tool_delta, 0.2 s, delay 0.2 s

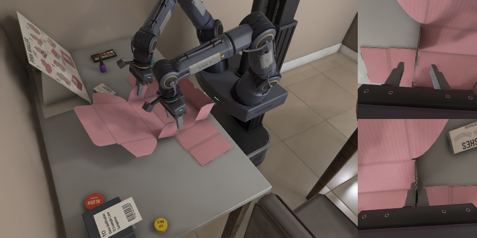R -161 743 831, -18 98 -12, -57 -1 82, 2. L -10 710 645, 11 99 8, -57 0 82, 55. Base. Camera 800, 1 74 67, 100 -1 0

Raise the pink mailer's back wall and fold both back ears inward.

R484501496500534500498 L499500522501487500480 B500500500
